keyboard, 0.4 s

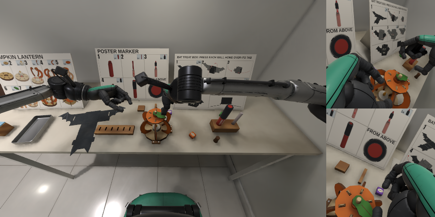R 0 317 303, -24 97 4, 6 -3 100, 21, tips 17 22 107, 17 72 108, 6 44 75, -10 40 66, -21 39 60. L -152 310 302, 74 48 -47, -54 0 -84, 18, tips 15 -24 125, 16 -70 126, 6 -43 74, -10 -40 66, -21 -39 60. Base. Head 0 40. Camera 487, 0 74 68, 100 0 0

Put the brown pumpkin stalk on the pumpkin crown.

R> d48 f1 w12 k3 q17 j14 L> d86 r13 s21 i3 q10 j5
